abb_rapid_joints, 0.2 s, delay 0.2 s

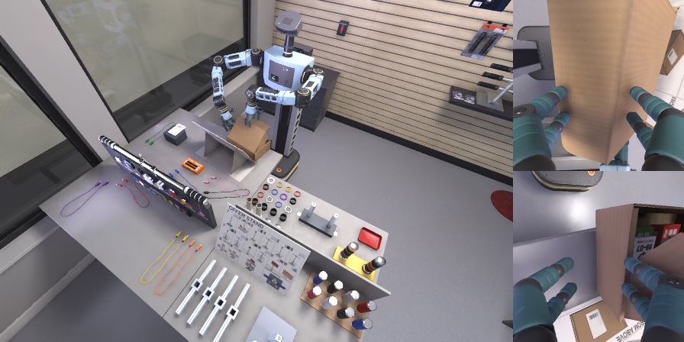R joints 77 56 -103 97 103 -49 -55, 470 -171 858, 3 46 -89, 5 88 46, 60, tips 19 -37 131, 19 39 131, -19 39 131, -19 -37 131. L joints 93 15 -96 94 92 -85 -102, 430 -12 984, 0 0 -100, 100 -1 0, 75, tips 19 46 131, 19 -46 131, -19 -46 131, -19 46 131. Torso joints 733. Base. Camera 1385 678 1930, -51 -34 -79, -58 81 3
T_ROB_R: MoveAbsJ [76.8,55.6,-102.6,97.0,102.9,-49.0,-55.0], vmax, fine, tool0;
T_ROB_R: g_MoveTo 59.9;
T_ROB_R: Set_thumb [18.8,-37.4,130.9];
T_ROB_R: Set_index [18.6,38.7,130.7];
T_ROB_R: Set_middle [-18.6,38.7,130.7];
T_ROB_R: Set_ring [-18.6,-37.2,131.2];
T_ROB_L: MoveAbsJ [93.0,15.1,-96.0,94.1,92.5,-84.7,-101.9], vmax, fine, tool0;
T_ROB_L: g_MoveTo 75.5;
T_ROB_L: Set_thumb [18.6,45.8,131.2];
T_ROB_L: Set_index [18.6,-45.8,131.0];
T_ROB_L: Set_middle [-18.6,-45.7,130.6];
T_ROB_L: Set_ring [-18.6,45.9,130.8];
Set_torso [732.5];
Set_base [0.0,0.0,0.0];

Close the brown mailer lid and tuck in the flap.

T_ROB_R: MoveAbsJ [76.8,54.6,-103.4,96.6,101.5,-49.0,-53.7], vmax, fine, tool0;
T_ROB_R: g_MoveTo 56.3;
T_ROB_R: Set_thumb [18.8,-37.5,130.5];
T_ROB_R: Set_index [18.6,34.7,131.8];
T_ROB_R: Set_middle [-18.6,35.7,130.8];
T_ROB_R: Set_ring [-18.6,-37.4,131.2];
T_ROB_L: MoveAbsJ [88.4,14.9,-98.6,89.7,89.1,-81.0,-108.5], vmax, fine, tool0;
T_ROB_L: g_MoveTo 75.7;
T_ROB_L: Set_thumb [18.6,46.3,130.9];
T_ROB_L: Set_index [18.6,-45.5,130.6];
T_ROB_L: Set_middle [-18.6,-45.5,131.5];
T_ROB_L: Set_ring [-18.6,46.6,130.8];
